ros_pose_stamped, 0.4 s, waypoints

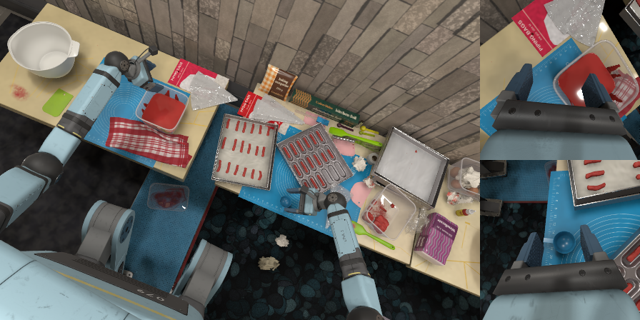R 531 -381 70, -15 73 -66, 98 20 0, 65. L 752 279 139, 42 -45 -79, -73 -69 0, 86. Camera 244 -109 1164, 31 -3 -95, 36 -92 15
right_pose: {position: {x: 0.5310, y: -0.3806, z: 0.0695}, orientation: {x: -0.577, y: -0.707, z: -0.259, w: 0.318}}
right_gripper: {position: 0.0645}
left_pose: {position: {x: 0.7518, y: 0.2794, z: 0.1391}, orientation: {x: 0.868, y: -0.375, z: 0.298, w: 0.128}}
left_gripper: {position: 0.0861}

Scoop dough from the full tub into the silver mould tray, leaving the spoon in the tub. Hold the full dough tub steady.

right_pose: {position: {x: 0.5289, y: -0.3861, z: 0.0728}, orientation: {x: -0.712, y: -0.556, z: -0.336, w: 0.265}}
left_pose: {position: {x: 0.7518, y: 0.2793, z: 0.1389}, orientation: {x: 0.868, y: -0.375, z: 0.298, w: 0.128}}
